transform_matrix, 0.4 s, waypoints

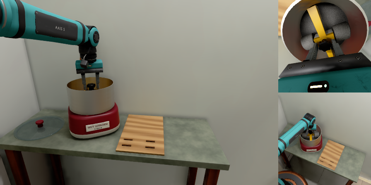R 581 23 207, 9 5 -99, -55 84 0, 46. Camera -68 -393 460, 90 26 -35, 28 -96 1
matrix: -0.833 -0.547 0.087 0.581 -0.544 0.837 0.054 0.023 -0.102 -0.003 -0.995 0.207; gripper: 0.046

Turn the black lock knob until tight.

matrix: -0.038 -0.999 0.000 0.581 -0.994 0.038 0.105 0.024 -0.105 0.004 -0.994 0.207
